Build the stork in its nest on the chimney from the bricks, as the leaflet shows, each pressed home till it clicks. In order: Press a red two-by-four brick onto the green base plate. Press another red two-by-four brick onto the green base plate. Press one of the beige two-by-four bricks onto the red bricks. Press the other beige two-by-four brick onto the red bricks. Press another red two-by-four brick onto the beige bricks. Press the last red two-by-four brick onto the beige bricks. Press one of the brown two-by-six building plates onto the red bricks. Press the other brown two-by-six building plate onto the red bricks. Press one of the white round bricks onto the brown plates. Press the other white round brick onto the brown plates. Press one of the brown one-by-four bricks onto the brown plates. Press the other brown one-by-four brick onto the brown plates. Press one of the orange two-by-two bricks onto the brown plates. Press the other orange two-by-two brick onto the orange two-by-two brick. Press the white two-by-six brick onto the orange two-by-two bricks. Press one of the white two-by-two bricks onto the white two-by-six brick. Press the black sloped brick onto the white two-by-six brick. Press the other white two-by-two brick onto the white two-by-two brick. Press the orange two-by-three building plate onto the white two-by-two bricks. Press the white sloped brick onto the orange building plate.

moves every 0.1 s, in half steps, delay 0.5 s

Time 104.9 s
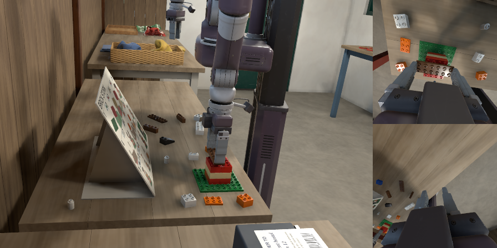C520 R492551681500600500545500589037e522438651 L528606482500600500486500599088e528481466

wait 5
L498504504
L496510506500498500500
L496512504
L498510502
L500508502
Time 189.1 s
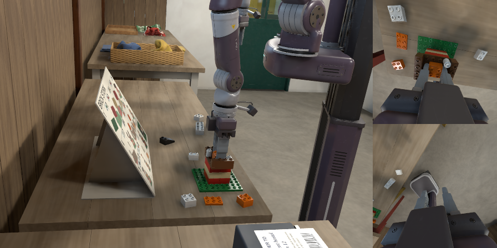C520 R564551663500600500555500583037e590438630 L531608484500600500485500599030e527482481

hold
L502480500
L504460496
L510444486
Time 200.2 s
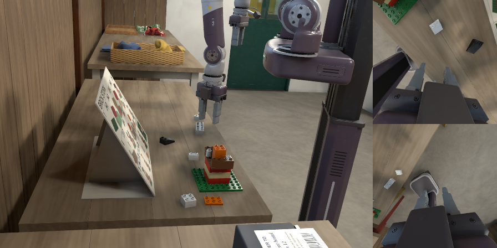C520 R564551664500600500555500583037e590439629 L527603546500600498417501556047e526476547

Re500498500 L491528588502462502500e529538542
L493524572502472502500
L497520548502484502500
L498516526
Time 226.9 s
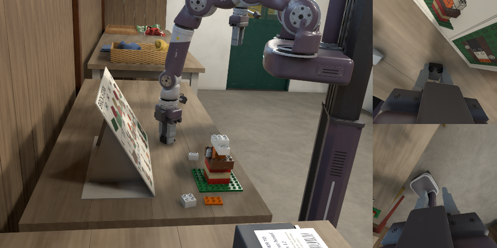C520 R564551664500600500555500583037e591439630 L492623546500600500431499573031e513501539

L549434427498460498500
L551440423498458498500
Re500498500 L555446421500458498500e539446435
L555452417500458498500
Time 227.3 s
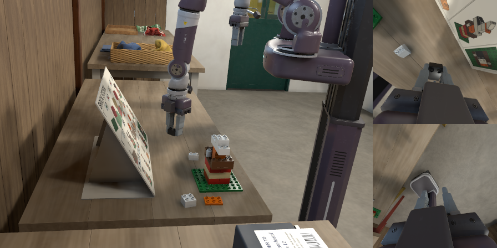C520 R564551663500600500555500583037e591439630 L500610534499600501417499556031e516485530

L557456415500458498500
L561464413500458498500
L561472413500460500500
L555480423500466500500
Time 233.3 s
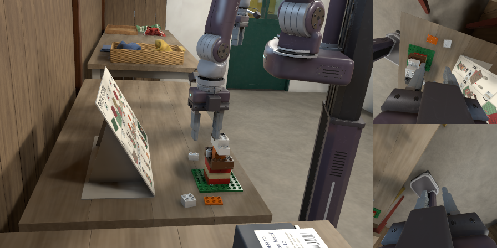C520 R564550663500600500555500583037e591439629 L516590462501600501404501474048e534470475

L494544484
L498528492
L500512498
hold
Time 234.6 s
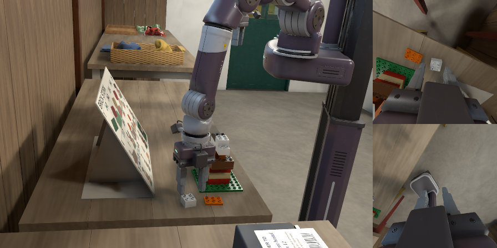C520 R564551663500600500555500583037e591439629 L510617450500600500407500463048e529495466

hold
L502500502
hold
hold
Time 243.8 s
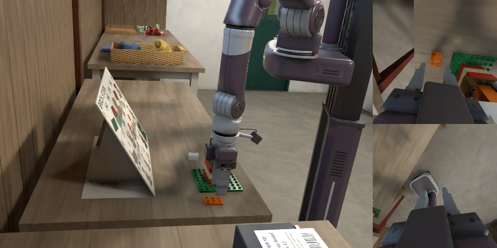C520 R564551663500600500555500583037e591439629 L529619454500600500491500600047e536494463

hold
hold
hold
L500500502500500500460
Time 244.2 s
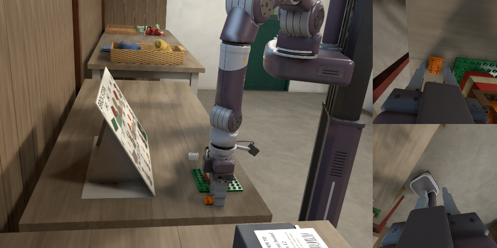C520 R564550663500600500555500583037e591439629 L529627454500600500492500600047e536502463

L500498502500500500460
L502498500500500500469
hold
hold
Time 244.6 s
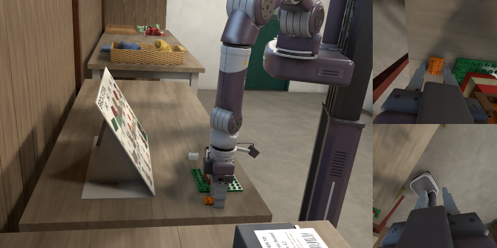C520 R564551663500600500555500583037e591439629 L529627454500600500492500600047e536502463

hold
hold
hold
L500482502
L500464502
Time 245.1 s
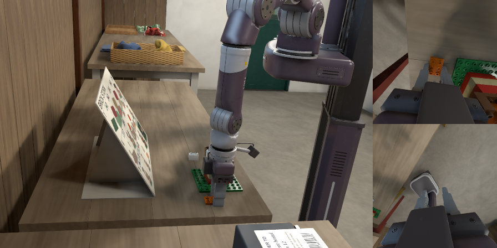C520 R564551663500600500555500583037e591439629 L529627454500600500492500600031e536502463

L500448500
L502438500500496500500
L502426500500478500500
L502420502502458500500
L502418506502438500500
L502418510502424500500
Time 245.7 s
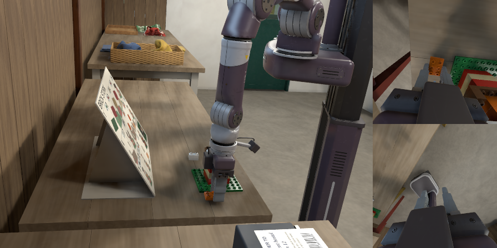C520 R564551663500600500555500583037e591439629 L529620455500600500492500600031e537495464

L502420520502418500500
L502424530502418498500
L505430542502418498500
L507438552500416500500
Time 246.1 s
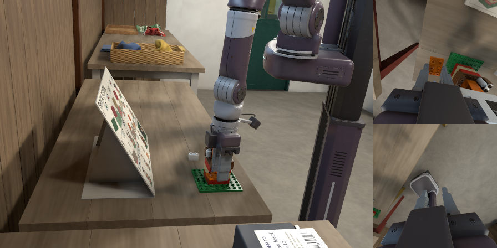C520 R564551663500600500555500583037e591439629 L529606455500600500470500595031e539483466

L507448562500416500500
L507458570502418500500
L507478564502432500500
L507498554502446500500
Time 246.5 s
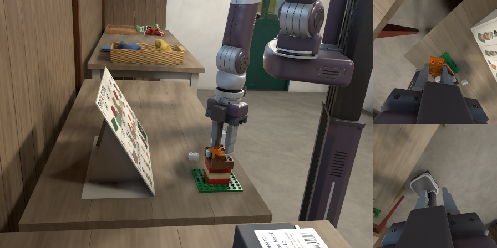C520 R564551663500600500555500583037e591439629 L529587461500600500416500554031e544464476

L507512532502470500500
L502514514
L502510504
hold
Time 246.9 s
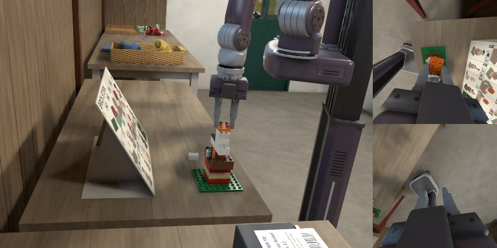C520 R564551663500600500555500583037e591439629 L531578475500600499400500498031e546455487

hold
hold
hold
hold
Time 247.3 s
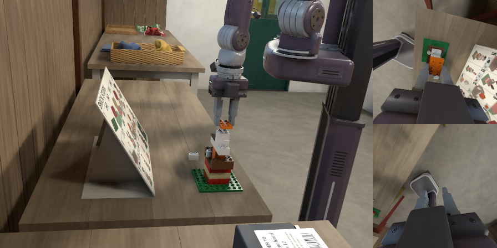C520 R564551663500600500555500583037e591439629 L531581479500600500401500485031e544456488

hold
L500510502
L500522502
L500520502
L500510500500500502500
L502504500
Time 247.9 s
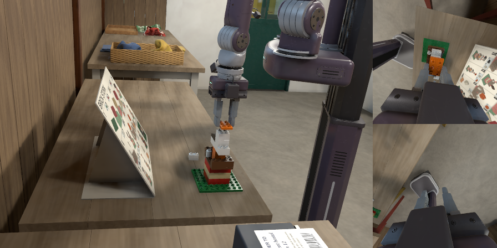C520 R564551663500600500555500583037e591439629 L532581479500600500401500485031e544456488

hold
hold
hold
hold
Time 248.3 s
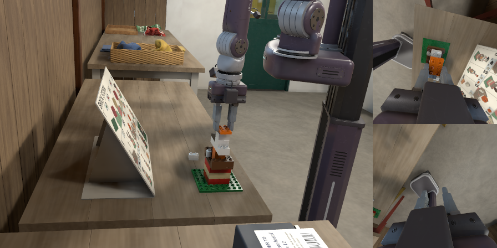C520 R564551663500600500555500583037e591439629 L531585480500600500401500485031e542459487

hold
hold
L502500500
L502496500
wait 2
L502502500
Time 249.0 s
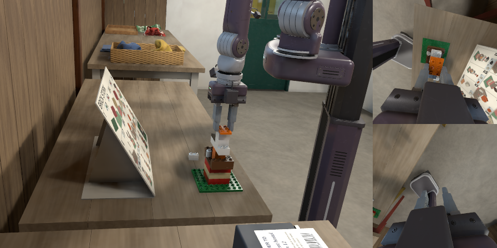C520 R564551663500600500555500583037e591439629 L531585480500600500401500485031e542459487

L502504500
hold
hold
hold
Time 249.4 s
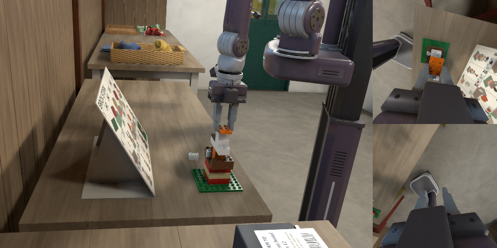C520 R564551663500600500555500583037e591439629 L531584480500600500401500485031e542459487

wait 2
L500510500
L500518502
L500516502
Re500498500 Le500512502
L500508500
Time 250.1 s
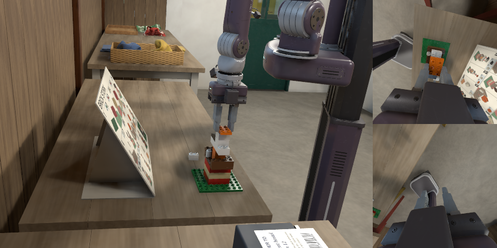C520 R564551663500600500555500583037e591439629 L531585480500600500401500485031e542460486

L502502500
hold
hold
hold
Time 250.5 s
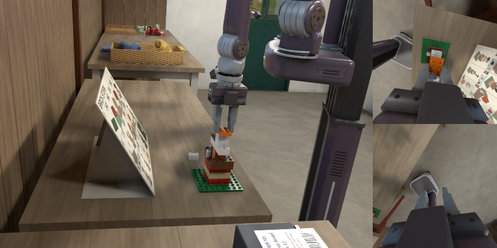C520 R564551663500600500555500583037e591439629 L531586480500600500401500485031e541461486

L500502500500500500510
L500502500500500500509
L500500500
hold
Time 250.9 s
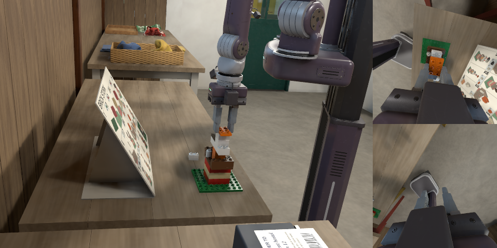C520 R564551663500600500555500583037e591439629 L531586480500600500401500485031e542461487

hold
hold
L500480502500500500508
L498460508
L490454528
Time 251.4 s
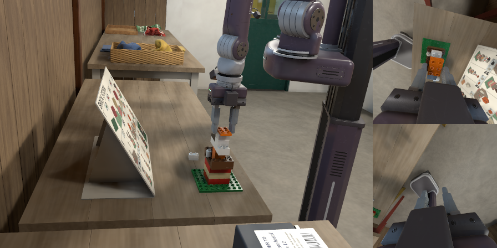C520 R564551663500600500555500583037e591439629 L531586480500600500401500485040e542461487

L481462550
L471494568
L465528581500502500500
L465552581502504500500
L469564577502506500500
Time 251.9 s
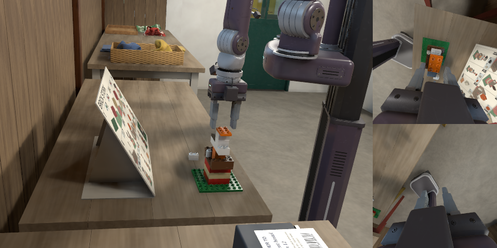C520 R564551663500600500555500583037e591439629 L531582480500600500401500485048e544457489

L475572570502506500500
L477576562500506500500
L477580558500506502500
L477580552
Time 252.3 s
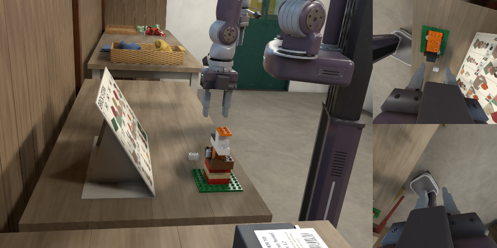C520 R564551663500600500555500583037e591439629 L524582496500600499401500486048e536458502

L481574540502504502500
L488564528
L496548516500502502500
L500532506
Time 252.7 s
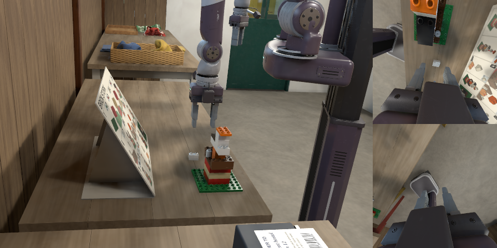C520 R564551663500600500555500583037e591439629 L518598511501600500400501490048e523474513

L500514500e538520499
Le552510497
L502500500
Le542508497
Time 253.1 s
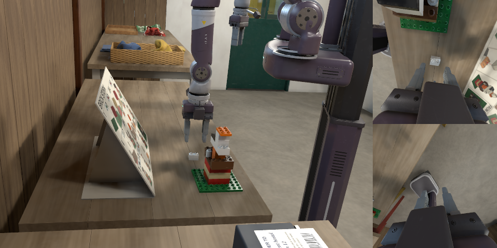C520 R564551664500600500555500583037e591439629 L515612519501600500400501492048e521486519

Le542506497
Le544504495
Le544504495
L502498498e542504495
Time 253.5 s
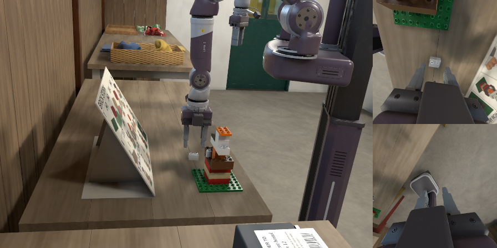C520 R564551663500600500555500583037e591439629 L515617520500600500400500493048e521491519

Le502500498
hold
L502500500
L502512500
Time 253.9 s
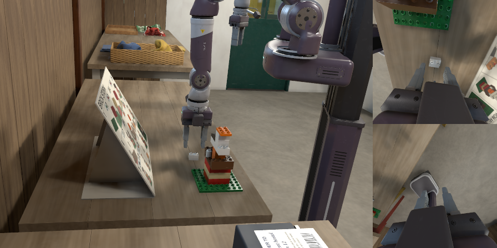C520 R564551663500600500555500583037e591439629 L514617520500600500400500493048e521491520

L502526498e486526498
L502536498e482536498
L502540500
L502528500
L502514498
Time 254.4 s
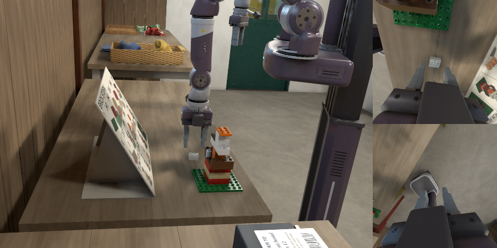C520 R564551663500600500555500583037e591439629 L515617520500600500400500493048e521491519

hold
L500500500
hold
hold
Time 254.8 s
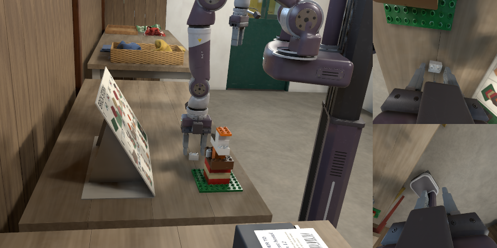C520 R564551663500600500555500583037e591439629 L515625520500600500400500493048e518499520

L502498500500500500460
L502498500502500500460
L502498498502500500460
L502498498500500500490
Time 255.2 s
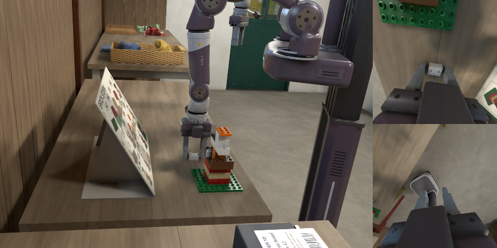C520 R564551663500600500555500583037e591439629 L515627520500600500400500493048e518500520

L502498500500500500490
L502500500500500500490
hold
hold
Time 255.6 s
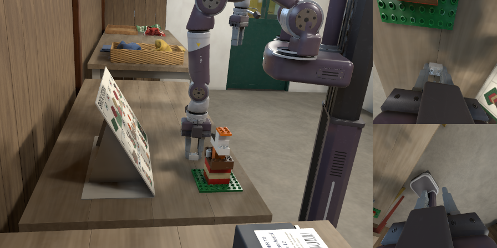C520 R564551663500600500555500583037e591439629 L515627520500600500400500493031e518500519

L500486498
L500470498
L502456500
Re500498500 L504448500500504500500e504450502
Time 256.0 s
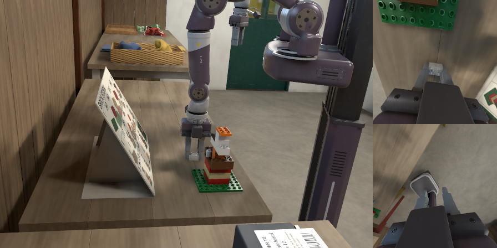C520 R564551663500600500555500583037e591439629 L515627520500600500400500493031e518500519

Re498500500 L502440498500524500500e500440498
Re500502500 L502434494500550500500e500436496
Re500504498 L504432490500574500500e502432492
Re502504498 L506434486500590498500e512436488
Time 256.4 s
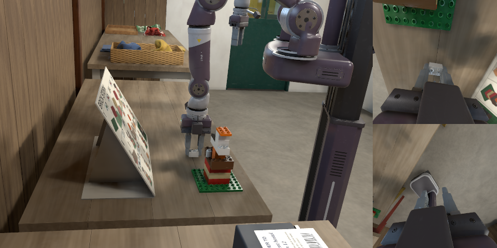C520 R564551663500600500555500583037e591439629 L514621520500600500400500493031e519495519

Re498496502 L510436480498596498500
L514436476498598500500
L516438470500598500500
L515442464500600498500
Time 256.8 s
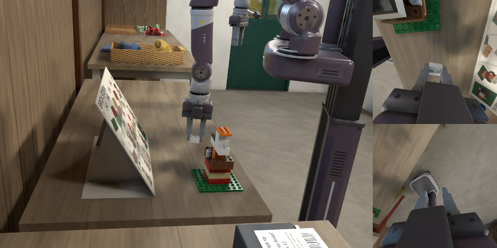C520 R564551663500600500555500583037e591439629 L515609519499600500402499519031e519484519

L517450458498600498500
L519454452498598500500
L521456448500598500500
L523462446498598498500
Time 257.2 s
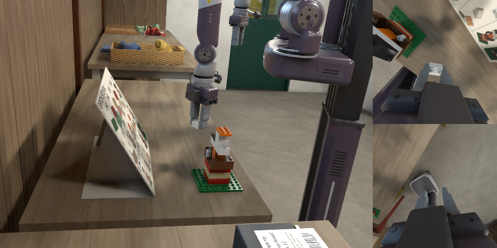C520 R564551664500600500555500583037e591439629 L518593513499600500447499585031e526467513

L525470444498600500500
L525476442498598500500
L525484438498598500500
L527492436500596500500
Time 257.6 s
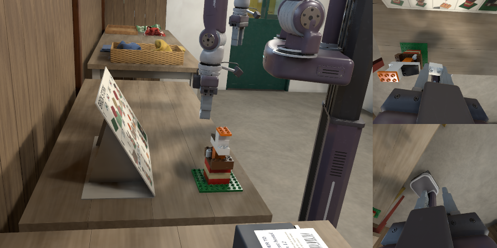C520 R564551663500600500555500583037e591439629 L521583503499600501519499598031e530457504

L525498444500582500500
L519502454498564500500
L514506470498536500500
L510506484
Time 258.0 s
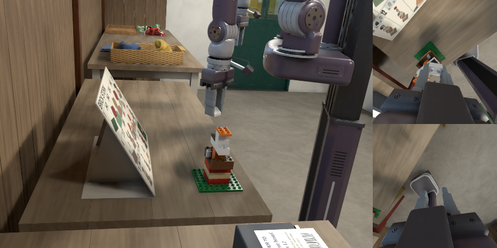C520 R564551663500600500555500583037e591439629 L527578491500600500581500559031e535452494

L504502492
hold
L502500500
hold
